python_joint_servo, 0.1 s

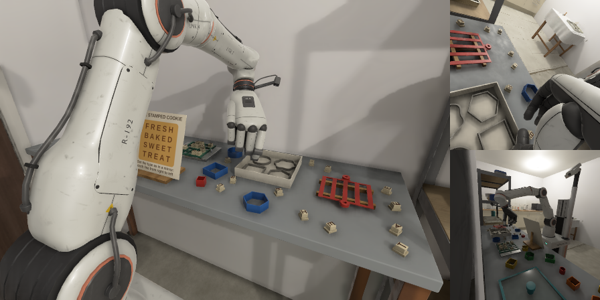R joints -3 26 80 -60 129 102, 566 -32 895, 4 9 -100, -83 -55 -8, 8, tips 25 46 155, 25 88 157, 9 62 105, -14 57 94, -31 56 84. Torso joints 355. Base. Camera -25 -268 1189, 81 44 -39, 47 -88 -2
arm.servo_j([-0.060, 0.454, 1.403, -1.054, 2.259, 1.789])
arm.gripper.move(0.008)
arm.move_thumb(0.025, 0.046, 0.155)
arm.move_index(0.025, 0.088, 0.157)
arm.move_middle(0.009, 0.062, 0.105)
arm.move_ring(-0.014, 0.057, 0.094)
arm.move_little(-0.031, 0.056, 0.084)
torso.move(0.355)
base.move(0.000, 0.000, 0.000)

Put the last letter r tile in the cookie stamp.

arm.servo_j([0.058, 0.486, 1.371, -1.006, 2.380, 1.915])
arm.gripper.move(0.007)
arm.move_index(0.025, 0.087, 0.157)
arm.move_middle(0.008, 0.062, 0.105)
arm.move_little(-0.030, 0.056, 0.084)
